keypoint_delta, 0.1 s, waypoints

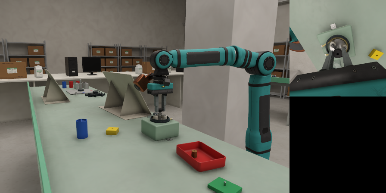R 71 224 938, 0 100 0, -89 0 -46, 26. Camera 1248, 0 17 98, 100 0 0

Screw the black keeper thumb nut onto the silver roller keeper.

R501501500493500463507500535
